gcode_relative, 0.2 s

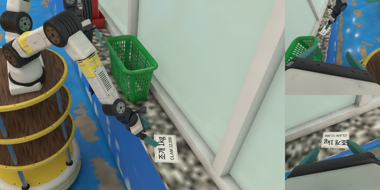R 550 -610 834, 65 -9 -75, -15 -99 -1, 110. L 404 -151 1046, 18 -73 -66, -94 5 -32, 110. Camera 126 -1339 1758, 34 69 -64, 92 -40 6

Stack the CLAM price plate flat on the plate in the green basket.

T1 G91 G1 X24.9 Y-10.0 Z-12.5 A0.6 B3.4 C-0.6 S110.0
T2 G91 G1 X-11.5 Y-2.2 Z-4.4 A3.4 B-0.1 C-2.9 S110.0
